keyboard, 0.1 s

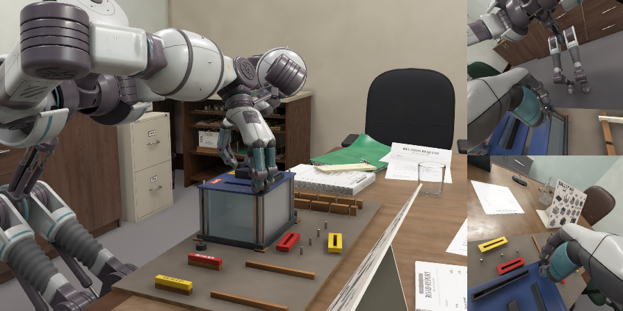R 52 309 1134, 0 100 0, 26 0 -97, 14, tips 21 40 153, 34 74 155, 9 75 154. L 14 309 1366, 0 100 -1, 100 0 6, 15, tips 22 -40 153, 34 -75 154, 9 -76 154. Base. Camera 1223, 0 21 98, 100 1 0

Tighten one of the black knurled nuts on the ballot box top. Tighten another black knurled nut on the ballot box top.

R> x14 thumb 0 -1 0 L> x15 thumb 0 1 1
